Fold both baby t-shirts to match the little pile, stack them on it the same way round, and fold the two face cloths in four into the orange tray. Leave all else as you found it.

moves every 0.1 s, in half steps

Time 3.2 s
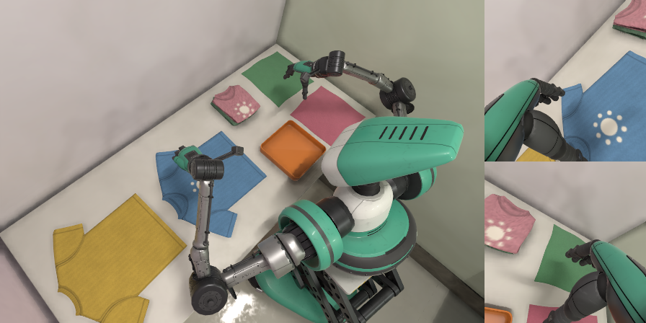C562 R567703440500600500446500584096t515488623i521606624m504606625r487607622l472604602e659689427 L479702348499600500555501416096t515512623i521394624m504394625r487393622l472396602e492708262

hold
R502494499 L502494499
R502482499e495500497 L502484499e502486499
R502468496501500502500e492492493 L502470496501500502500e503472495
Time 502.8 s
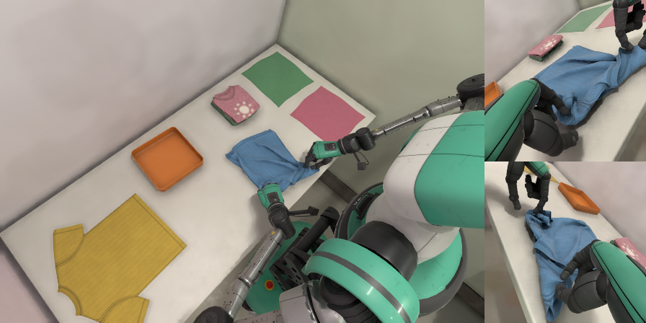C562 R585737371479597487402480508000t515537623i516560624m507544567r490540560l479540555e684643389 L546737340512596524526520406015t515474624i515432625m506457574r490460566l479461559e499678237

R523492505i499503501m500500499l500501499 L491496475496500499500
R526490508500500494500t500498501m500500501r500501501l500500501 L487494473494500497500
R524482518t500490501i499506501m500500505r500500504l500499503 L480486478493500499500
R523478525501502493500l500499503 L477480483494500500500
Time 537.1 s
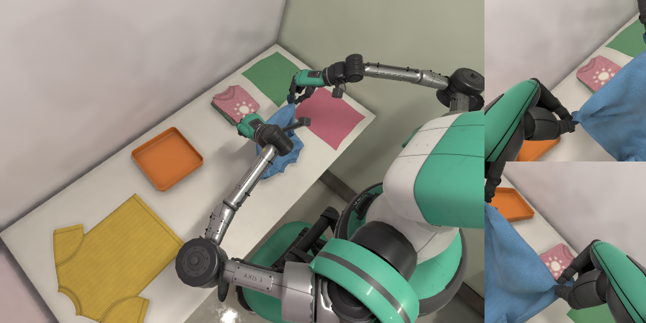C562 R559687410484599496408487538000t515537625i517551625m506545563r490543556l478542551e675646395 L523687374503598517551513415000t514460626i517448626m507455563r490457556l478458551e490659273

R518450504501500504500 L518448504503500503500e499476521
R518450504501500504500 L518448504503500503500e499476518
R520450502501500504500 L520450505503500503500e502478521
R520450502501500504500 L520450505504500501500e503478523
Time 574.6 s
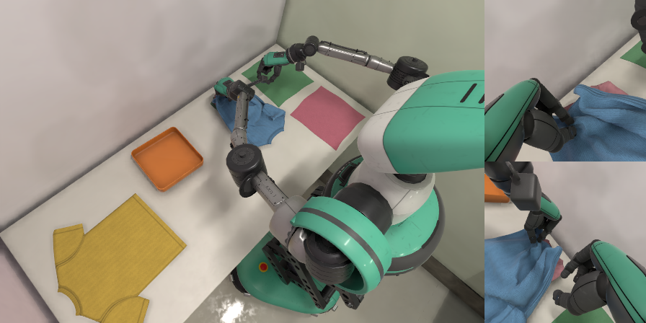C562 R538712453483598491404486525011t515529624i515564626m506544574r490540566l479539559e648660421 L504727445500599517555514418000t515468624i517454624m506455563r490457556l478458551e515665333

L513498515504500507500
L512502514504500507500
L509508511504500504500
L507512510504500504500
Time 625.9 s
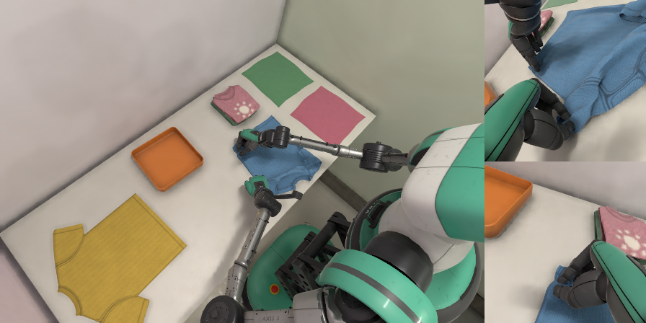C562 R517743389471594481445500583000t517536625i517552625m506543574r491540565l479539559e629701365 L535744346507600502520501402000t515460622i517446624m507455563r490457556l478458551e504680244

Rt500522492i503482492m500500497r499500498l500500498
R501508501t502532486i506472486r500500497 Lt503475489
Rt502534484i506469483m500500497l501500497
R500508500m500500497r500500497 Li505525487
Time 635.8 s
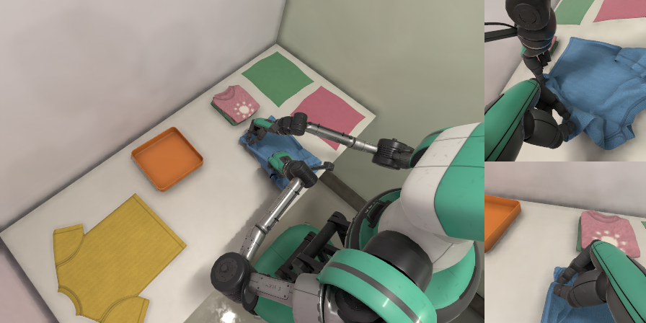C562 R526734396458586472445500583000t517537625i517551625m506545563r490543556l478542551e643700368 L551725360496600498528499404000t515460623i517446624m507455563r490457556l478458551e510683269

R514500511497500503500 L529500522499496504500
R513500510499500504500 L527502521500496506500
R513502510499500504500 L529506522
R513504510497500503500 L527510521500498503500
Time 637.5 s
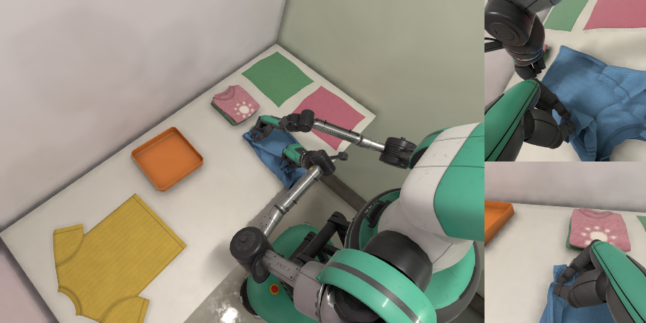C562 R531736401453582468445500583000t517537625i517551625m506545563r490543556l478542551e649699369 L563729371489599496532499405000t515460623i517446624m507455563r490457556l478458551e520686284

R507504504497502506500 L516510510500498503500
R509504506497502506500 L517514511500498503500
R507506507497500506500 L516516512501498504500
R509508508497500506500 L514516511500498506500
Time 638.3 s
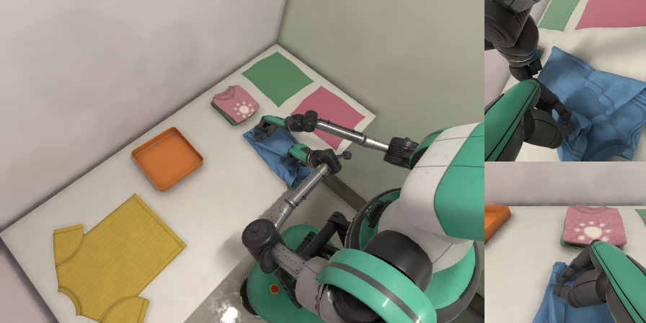C562 R534739403447578465445500584000t517537625i517551625m506545563r490543556l478542551e653699369 L569736375485599494535500406000t515460623i517446624m507455563r490457556l478458551e528688290

R507508504 L507516507500500503500
R504504504499500501500 L506512506
R503504503 L503508503
L503504500500498500500
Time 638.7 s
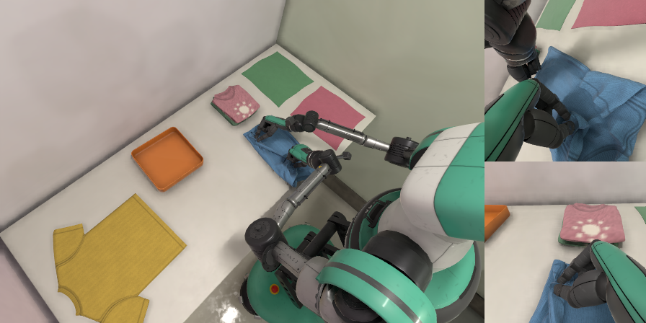C562 R535740404447577464445501584000t517537625i517551625m506545563r490543556l478542551e654698369 L570739376483598494535500406000t515460623i517446624m507455563r490457556l478458551e530689291

hold
L500500500500500500500
hold
hold
R499498499 L497494497
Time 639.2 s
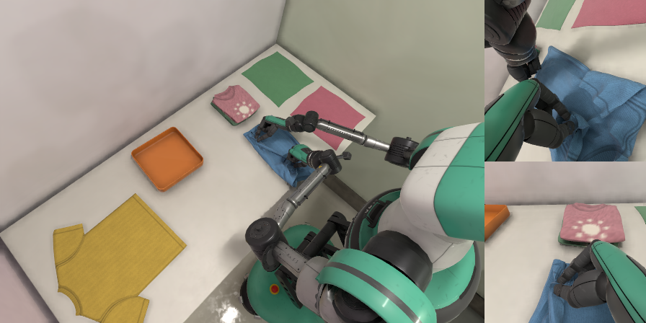C562 R535740404447577464445501584000t517537625i517551625m506545563r490543556l478542551e654698369 L570739376483598494535500406000t515460623i517446624m507455563r490457556l478458551e530689291

R497494497501500499500 L493488493500500497500
R493492496 L488482489500502497500
R491490494503500497500 L486478489501502496500
R491492494 L481474488501502496500
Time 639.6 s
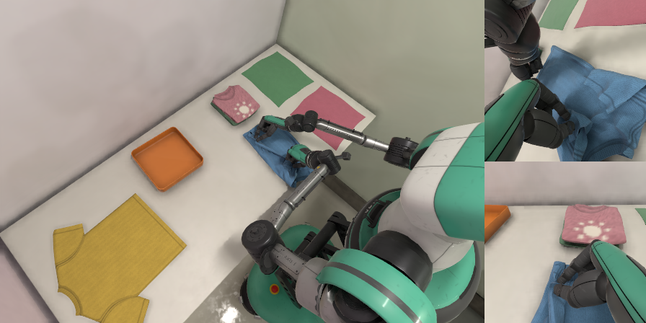C562 R534739403448578465445500584000t517537625i517551625m506545563r490543556l478542551e653699369 L568736374485599495534500406000t515460623i517446624m507455563r490457556l478458551e527688289

R491490492503500497500 L481474485501502496500e470490485
R490492493503500497500 L478476482501502496500
R489492492504500496500 L478480482501502496500
R489496492 L478486482500502494500
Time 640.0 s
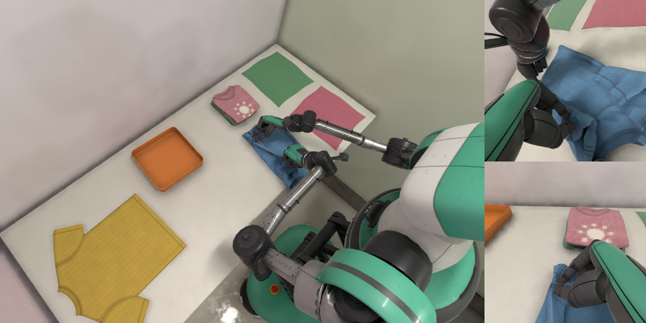C562 R532738402449580467445500584000t517537625i517551625m506545563r490543556l478542551e651699369 L564731371488599496533500406000t515460623i517446624m507455563r490457556l478458551e521687285

R488496489503498497500 L477490481500502494500
R488498489501498496500 L476496479501504496500
R486498489501500496500 L471500478500504497500
R483498489503500497500 L468500475500502497500
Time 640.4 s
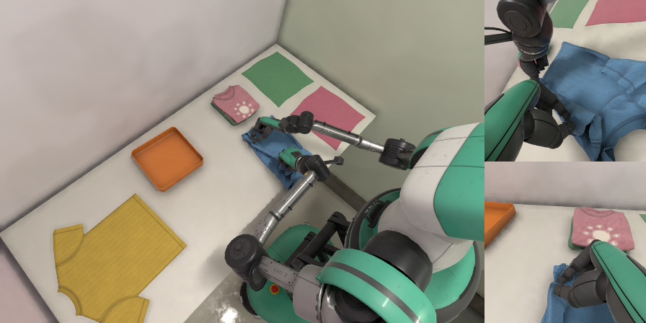C562 R530737400452581468445500583000t517537625i517551625m506545563r490543556l478542551e648700368 L559730367491600497530500405000t515460623i517446624m507455563r490457556l478458551e517686278

R483500486503500497500 L466500472501502496500
R483500486503500497500 L466500470501502496500
R483500486501500496500 L466500472500502497500
R483498486501500496500 L468500475500502497500e474486464
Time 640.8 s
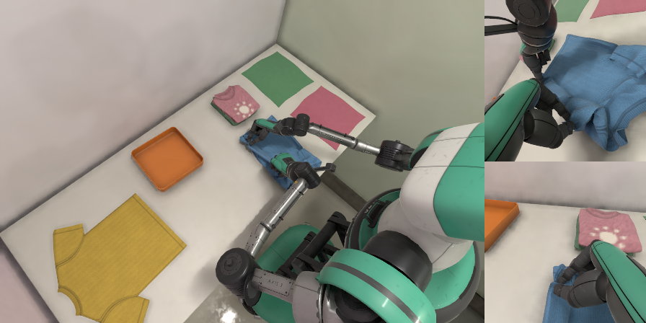C562 R527737397453583469445500583000t517537625i517551625m506545563r490543556l478542551e645701367 L552730361493600498529500404000t515460623i517446624m507455563r490457556l478458551e511685269

R484498488 L473500479501504496500
R490500490503500497500 L478498482501504496500
R493500493 L486500486
R499498499497500503500 L497498497499500501500
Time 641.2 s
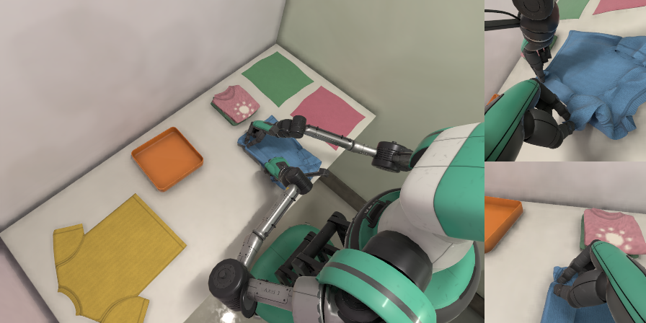C562 R524737395455584471445499583000t517537625i517551625m506545563r490543556l478542551e642701366 L548730357496600499527500404000t515460623i517446624m507455563r490457556l478458551e508683263

R507498504494500509500 L509496508496498507500
R514498511492500514500e527494507 L523494519497496511500
R519498512490500516500 L532492525496496513500
R519498515492500514500 L533496523496496513500
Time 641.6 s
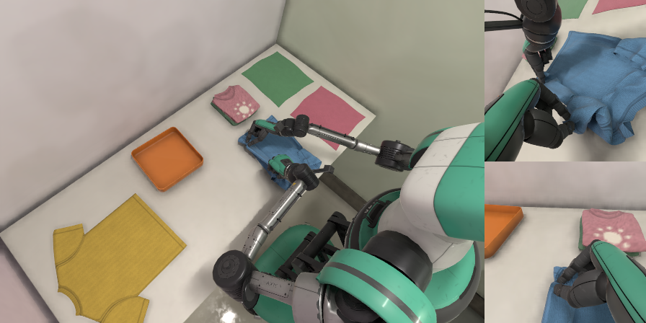C562 R526737396449579466445500583000t517537625i517551625m506545563r490543556l478542551e646701367 L551729360490599496529500404000t515460623i517446624m507455563r490457556l478458551e511684270

R516500512493500513500 L530500524496496513500
R513502510492500511500 L529506522496496513500
R511502508493500510500 L527508524499496513500
R512502511493500510500 L526510522497496511500
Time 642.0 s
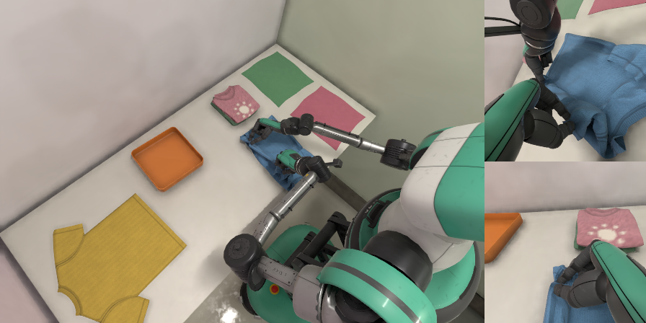C562 R528737398443572462444500583000t517537625i517551625m506545563r490543556l478542551e650700368 L557730365481598493532500405000t515460623i517446624m507455563r490457556l478458551e517686280

R512502511494500509500 L523512519497496511500
R511504508494500509500 L522516518499498510500
R510506507496500507500 L521520515497498509500e525500529
R509506506496502507500 L519520512499498507500
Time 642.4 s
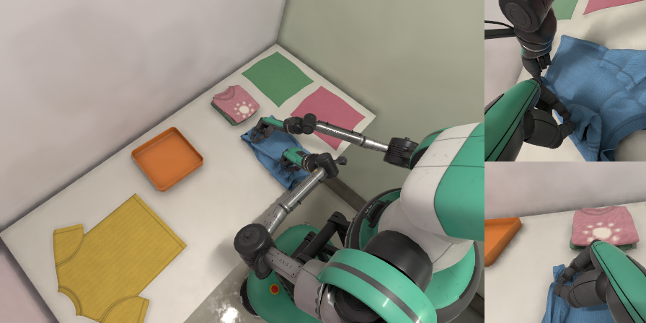C562 R530738400439567459444500583000t517537625i517551625m506545563r490543556l478542551e653699369 L561733369475596490534500406000t515460623i517446624m507455563r490457556l478458551e523686287

R507506507497502506500 L514520511499498507500
R507506507497500506500 L511520508
R504504504 L509516506499500504500
hold
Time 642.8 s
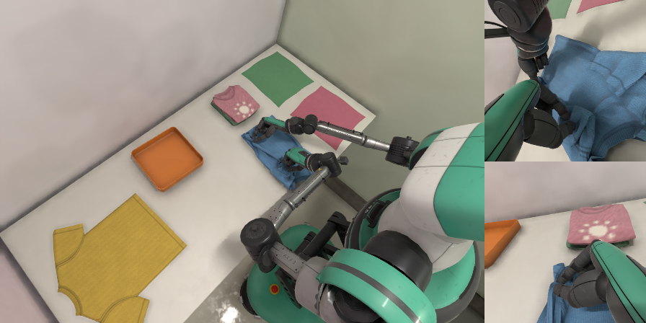C562 R532739401436564458445500583000t517537625i517551625m506545563r490543556l478542551e654698370 L563737371471595489535500406000t515460623i517446624m507455563r490457556l478458551e527687290

L501502501
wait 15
Rt502532485i506471485 Lt504475488i505525487
Rt500520491i503484492m500499503r500499502l500499501 Lt502486494i502514493m500500502r500502502l500501501
Rt499500498i500507500m500498507r500498507l500499503 Lt500505500i499496500m499501507r500502504l501501503
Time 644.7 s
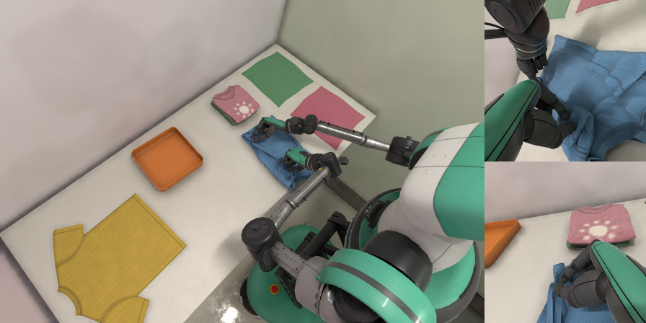C562 R532739401436564458445500583000t517537625i517551626m506544563r490543556l478542551e654698370 L563737371471595489535500406000t515460623i516446624m507455563r490457556l478459551e527687290

Rt498488499i498517500m500500508r500498506l501498508 Lt500515501i499485501r500502509l501502507
Rt497485500i497519500m500501507r500499508 Lt500517501i499484501m499501509r500501508l501502507
Rm500500505 Lt500514501i499487501
Rt499495500i499505500r500500502 Lt500505501i499496501
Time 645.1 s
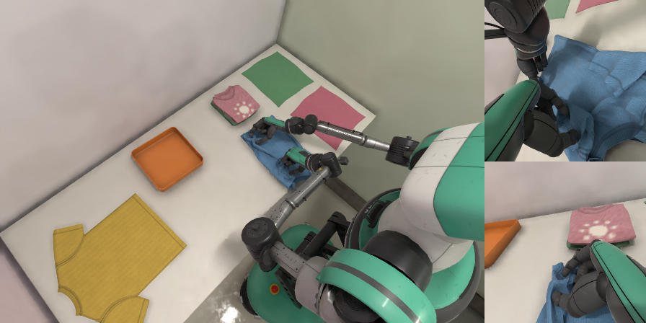C562 R532739401436564458445500583017t515525624i515570625m506544573r490540565l479539559e654698370 L563737371471595489535500406016t515475624i516431625m506457573r490459565l479461559e527687290

Rr500500501l500500501 Lr500500501l500500501
Li500501500
Rt501501500i500499500
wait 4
R504500501 L501498501
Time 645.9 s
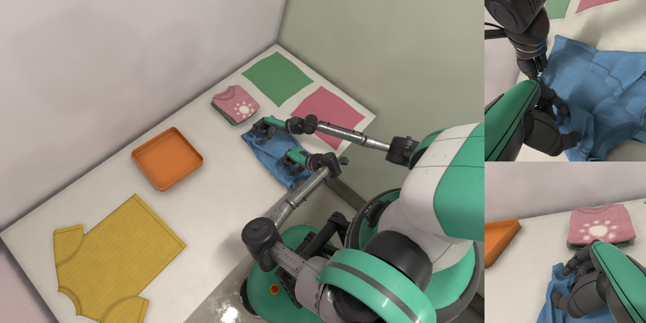C562 R532739401436564458445500583017t515524624i515570626m506543574r490540566l479539560e654698370 L563737371471595489535500406017t515476625i515431625m506457574r490459566l479461560e527687290

R510500507 L509496506501500496500
R516498512 L514494511503500494500
R523496517501500499500 L513490512503500491500
R529492519503498494500 L506484508503500491500
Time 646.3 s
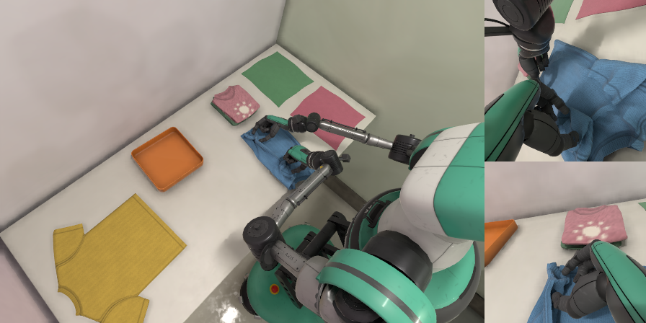C562 R535739404437565458445500583017t515524624i515570626m506543574r490540566l479539560e656697371 L566736373475596490535500406017t515476625i515431625m506457574r490459566l479461560e528687291

R532484522506496491500 L500476503503500491500
R533476523508496489500 L496470499504500490500
R533468521508494486500 L491466497504500490500
R531464519508494486500 L489464497504500490500
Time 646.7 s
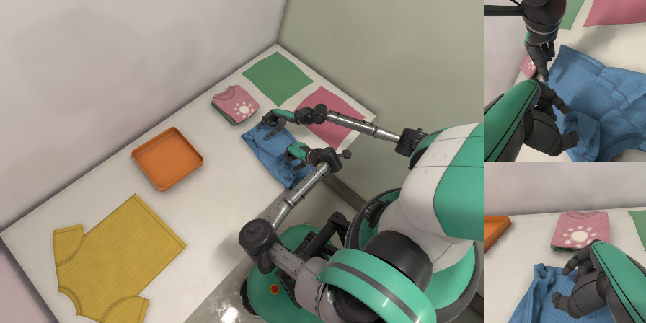C562 R542734409444572460442500581017t515525624i515570626m506543574r490540566l479539560e661692375 L565730373481598493535500406017t515476625i515431625m506457574r490459566l479461560e526687289

R531462519508494486500 L487464499503500489500
R533466518510494487500 L487466499503500489500
R534470519508492489500 L486472497503500491500e479490490
R537476519507492490500 L486476495503500491500
